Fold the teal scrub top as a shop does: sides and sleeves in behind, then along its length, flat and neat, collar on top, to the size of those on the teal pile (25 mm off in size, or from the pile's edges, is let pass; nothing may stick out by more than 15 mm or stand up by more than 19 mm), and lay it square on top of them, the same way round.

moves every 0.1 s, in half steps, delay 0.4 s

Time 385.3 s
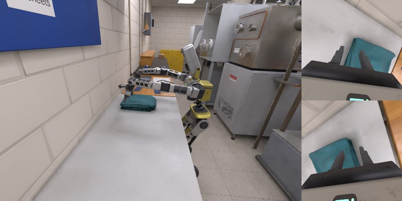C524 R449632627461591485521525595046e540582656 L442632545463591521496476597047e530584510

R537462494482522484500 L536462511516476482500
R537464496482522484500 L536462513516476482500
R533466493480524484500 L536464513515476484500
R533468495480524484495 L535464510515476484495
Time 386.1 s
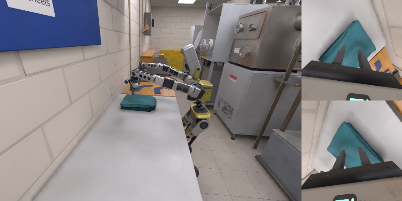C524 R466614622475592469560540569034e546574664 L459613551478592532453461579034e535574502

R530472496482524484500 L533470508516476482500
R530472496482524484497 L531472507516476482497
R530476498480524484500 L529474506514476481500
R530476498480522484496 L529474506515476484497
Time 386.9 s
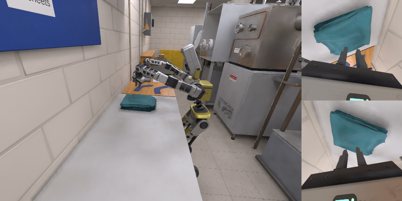C524 R479601621480585451588538530021e555569674 L473600555487588546419464546022e539569493

R525482501481522486500 L527480502515478484500
R523484500481522486500 L525482501513480485500
R516488501486516490500 L518486501510482488500
R512494501492510493500 L513492500507488492500
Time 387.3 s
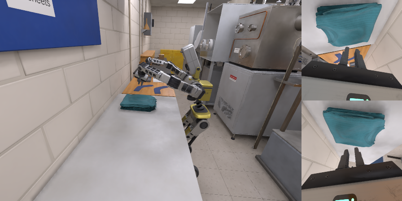C524 R485596620480580443595530510015e559569680 L479594556489583554408470527015e543567488

R506496500495506496500 L506496500504494495500
R502500501
hold
hold
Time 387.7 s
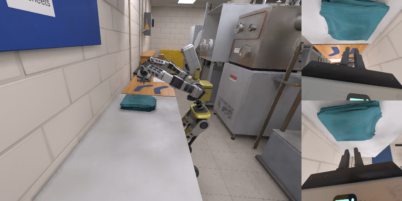C524 R490593621478575437597522493015e564570685 L484591556488580559403478511015e546566483

R492506498502500501500 L493506502499500502500
R485512496504502501497 L486514504497500503497
R473520492507502504500 L475522507496498505500
R467524490508504507500 L468526509494496507500
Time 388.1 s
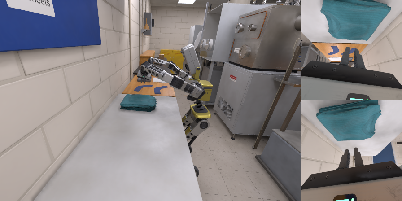C524 R490593621478574436597521491015e565571686 L484590556488579560403479509015e547566482

R466526488508504507500 L466528509494496507500
R464526489508504507500e480492477 L466530509493498508500
R462528487511504505500 L466530511493498508500
R462528487510504507503 L466530511493496508503
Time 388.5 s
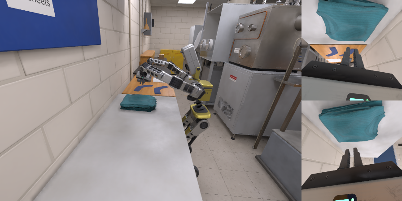C524 R487596620476575438597523491012e563571684 L481593557486580558403477509012e546567484

R462530489510504507500 L466530511493496508500
R462530489508504507495 L463530512493496508495
R460528486508504507500 L463532512493496508500
R460532488510504507495 L463534512493496508500
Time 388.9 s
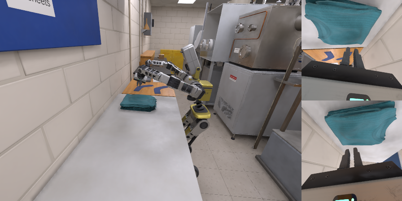C524 R478602617471579446595528490012e559570679 L473600559480582554404472508012e542568488

R460530488512504508500 L461532512493496510500
R460530488510504507500 L461532512491496510500
R458530486510504507500 L461532512491498508500
R458532488510506507500 L461534512493496508503
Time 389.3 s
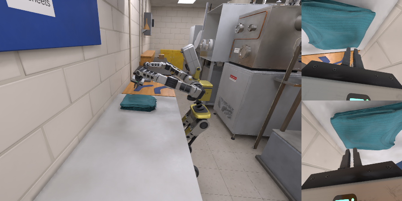C524 R471608614466580451594533489010e554571674 L466606562474583549406467507010e539570493

R456534485512506508500 L459534513493496510503
R456532485512504510503 L459534513493496510495
R454532487512504510503 L457536512493496510500
R453534488512506508503 L457536512491496510500
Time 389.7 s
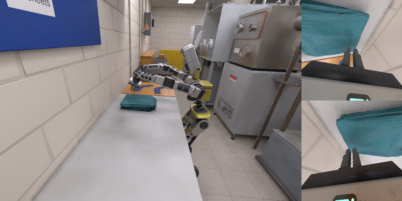C524 R461615611460582460591539490008e548572667 L457614564467584543408461507010e535573500

R454534485512506508496 L456536514491496510500
R453534484512504510500 L456536514491496510500
R453536484512504510500 L454538514490496512500
R454536487512506508495 L454536514492496512494
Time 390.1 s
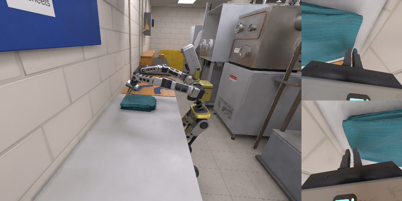C524 R451622608454583468588546490012e543575658 L448622567460584537411454507005e532577508

R462528489510504507500 L461530512493496508500
R471524492507504506500 L472526509496496507500
R485538496503502503500 L488540505
R495556496 L494556498
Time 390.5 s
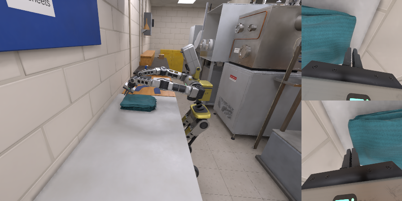C524 R441630605448582477585551492000e537581646 L438630570453583531415449508005e530584521

R498558499 L498560499
R500548500 L499548502
R500530500 L502530501498500499500
R500518500 L500518500
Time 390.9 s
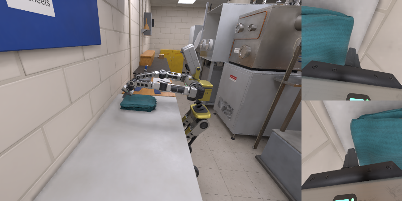C524 R436638604445582482584554492000e535587635 L434638571449581528417445507000e530592533

R500508500
R500500500 L500502500
R501480498 L502482501
R501460498 L502460499500500500510
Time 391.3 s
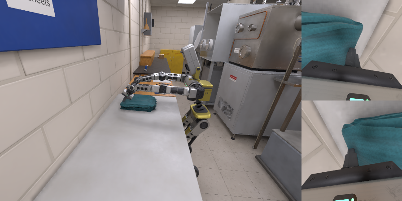C524 R436647604445582482584554492000e534593635 L433646571449582527417445508000e530597534

R507450496501500498500 L509450496499500498507
R517454492500500492500 L516454494498500491508
R535466481497500482500 L537464488497500482500
R553478470495498474500 L558478481497498474507
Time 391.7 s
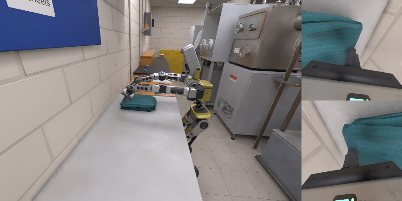C524 R436645604445582482584554492000e534593635 L433644572449582528417445508000e530598535

R564496465494498469500 L569494478496498470500e502458449
R562512466496498470500 L566510480496500470500
R545530476496500478500 L548526487496500478500
R526542483500500487500e498508493 L527534493498500487500
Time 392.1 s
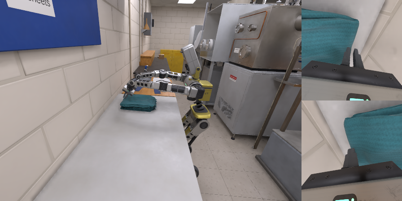C524 R440637602451585481587549492000e535587636 L437636570454585527413451508010e529590529

R512546493502500494500 L513520500
R505540497 L504500499
R502530501 L500498500
R499518502 L500508500
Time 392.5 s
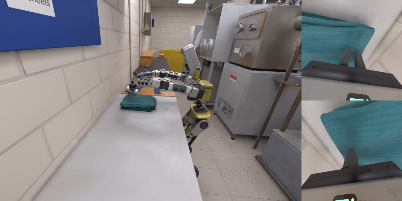C524 R452639595469592476595529491000e535585637 L450638566472592526405469508016e530584518

L500510500498500499500
R499500502
R500482500
R500464500501500498510 L500498500500500500503
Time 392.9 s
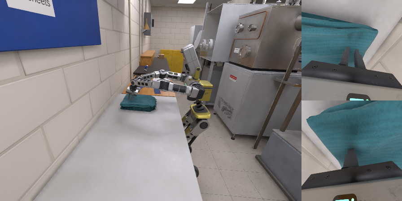C524 R453646594471593476596528491000e535587636 L451639566473593526405470509016e530584518

R506454502499498496507 L506486502501500498500
R515452504498494493514 L514478508500500492507
R531460515500488487500 L532478520499500483500
R547476524500480479513 L550486529498500477506
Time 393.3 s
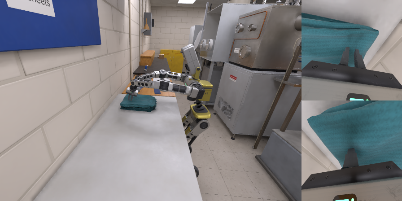C524 R453645595471593477596528491000e535587636 L451640566473593525405470509016e530585518

R554494528499478475500 L557502533497500474500
R554510528501478475500 L555516533498500472500
R540528520501484482500 L541532524498500479500
R523540507503488490500 L523544513498498487500
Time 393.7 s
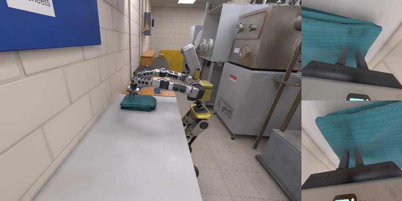C524 R458637597480595475598520496027e536583637 L456636568481594527403478509032e530583519

R510544501 L511546505
R505540497502496501503 L504544501
R501530496 L502532501
R499520496 L502522499
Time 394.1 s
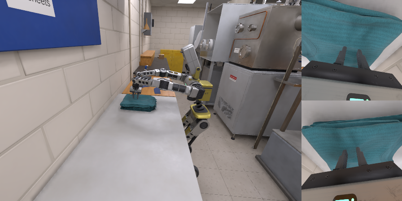C524 R467640603499596473600504509028e536584642 L465639574495596527401492510032e530584521

R499510498 L502512501
R499502498 L502504501
R499484498 L502486501
R501464496503498505503 L504466499
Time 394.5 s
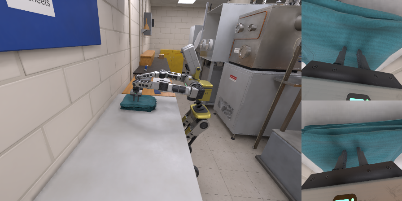C524 R468647603501596473599502510030e536588642 L466647575496596528401493509032e529588521

R509454498503500503500 L511456499
R522454502505504504511 L521458498495498494503
R545464509508510502500e525444557 L543468496494500492500e509460476
R567478513510514501500e534440570 L560478495494498492500
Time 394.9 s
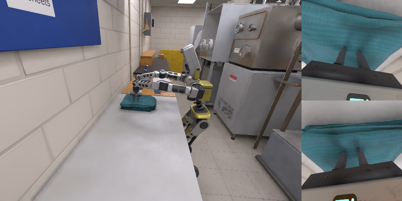C524 R468645603501596473599502510031e536588642 L466645575496596528401493509032e529587521

R553490511508512500500 L547490495
R521498506 L520498497
R501502502
hold
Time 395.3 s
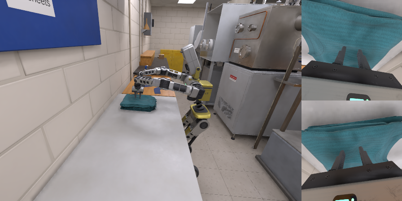C524 R475637604499597476600502504044e538580649 L473637574498596527401495510035e530581516

L502498499
hold
hold
hold
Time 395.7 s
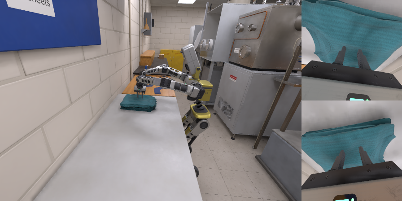C524 R480636606498598479600502501044e542575656 L477636574499597525400497509035e532577513

R535506508502508499510 L532506497499500498500
R568514516507516498513 L560516495499500496500
R564526517507514498500 L556526495499500498500
R535538508503508497500 L530536496499500498500
R513546506 L511544499
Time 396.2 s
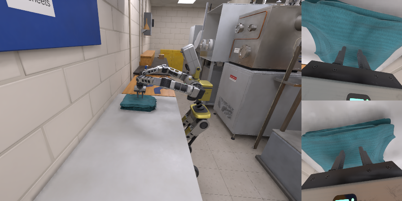C524 R480636606498598479600502501044e542575656 L477636573499597525400497509035e532577513

R504542501501502498500 L502542499
R500530500 L501528498
R500518500 L500518500
R500508500500500500497
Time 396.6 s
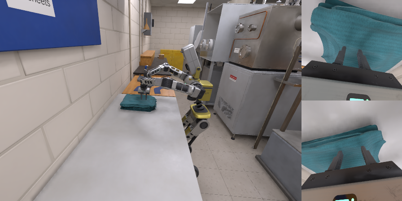C524 R492642608498598482600501492057e546573664 L487641573501597524400499509035e533576506

R500500500500500500509 L500500500
R500482500 L500482500
R502462501500500500497e509476498 L500462500
R504452501 L506452495
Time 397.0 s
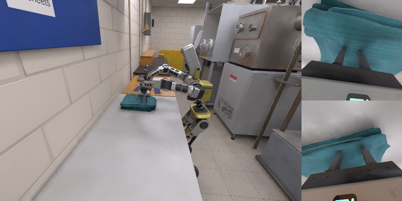C524 R492648608499598483600500491057e545576664 L487648572502597524400500509035e532579506

R510454501499500502495 L515454486498500501500
R520464502499500504500 L534464468494500505500e523458463
R529474506498500508494 L551478452491500508500
R535492508496500507500 L560494443489500509500
